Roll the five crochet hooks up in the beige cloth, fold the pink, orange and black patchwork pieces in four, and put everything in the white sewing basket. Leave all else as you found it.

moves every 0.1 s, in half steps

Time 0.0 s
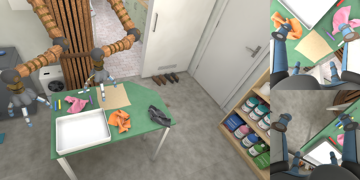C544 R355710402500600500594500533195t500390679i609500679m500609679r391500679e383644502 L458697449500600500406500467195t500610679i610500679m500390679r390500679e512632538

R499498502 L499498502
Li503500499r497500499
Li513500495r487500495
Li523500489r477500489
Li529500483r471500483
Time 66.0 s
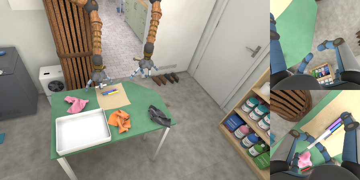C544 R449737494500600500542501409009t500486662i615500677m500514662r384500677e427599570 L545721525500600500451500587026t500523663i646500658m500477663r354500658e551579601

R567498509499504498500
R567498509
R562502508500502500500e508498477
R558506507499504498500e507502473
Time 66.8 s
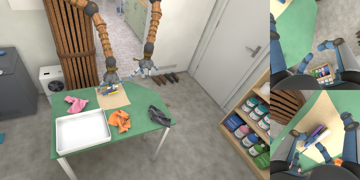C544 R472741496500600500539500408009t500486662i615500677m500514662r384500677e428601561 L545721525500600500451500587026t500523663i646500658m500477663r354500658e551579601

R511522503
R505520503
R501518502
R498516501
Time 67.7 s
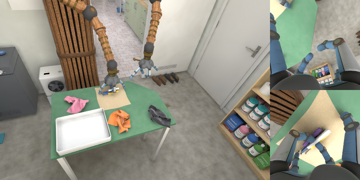C544 R474748496500600500539500408009t500486662i615500677m500514662r384500677e426607557 L545721525500600500451500587026t500523663i646500658m500477663r354500658e551579601

hold
hold
R497498503500498500500
R497500503500496500500
R495502505500494500500
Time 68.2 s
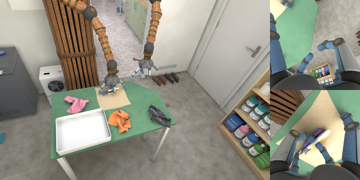C544 R474749497500600500541500409009t500486662i615500677m500514662r384500677e426607557 L545721525500600500451500587026t500523663i646500658m500477663r354500658e551579601

R495502505499492498500
R495502505499492498500
R495502505e502500493
R497500503500498500500
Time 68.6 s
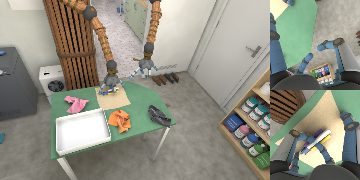C544 R473749498500600500545500411009t500486662i615500677m500514662r384500677e426607557 L545721525500600500451500587026t500523663i646500658m500477663r354500658e551579601

hold
hold
hold
Rt500503498i503500499m500495497r497500499
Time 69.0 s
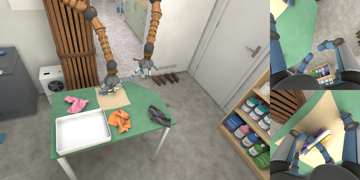C544 R474749497500600500545500411009t500486662i615500677m500514662r384500677e426607557 L545721525500600500451500587026t500523663i646500658m500477663r354500658e551579601

Rt500499499i514500493m500501499r486500493
Rt500493500i523500486m500506500r477500487
Rt500492501i522500486m500508501r478500486
Rt500493501i516500489m500508501r485500489
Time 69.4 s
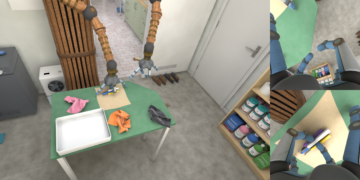C544 R473749497500600500545500411021t500479663i638500664m500520662r361500664e426607557 L545721525500600500451500587026t500523663i646500658m500477663r354500658e551579601

Ri510500492m500505501r493500494
Rt500499500i506500495m500502500r492500493
hold
Rr495500496
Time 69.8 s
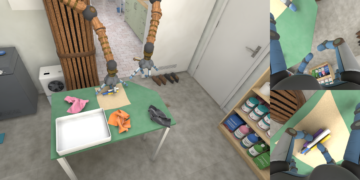C544 R474749497500600500545500411026t500477663i645500658m500523663r355500658e426607557 L545721525500600500451500587026t500523663i646500658m500477663r354500658e551579601

Rr498500498
hold
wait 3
R496494501t500494500m500506500
R496488501t500489500m500511501
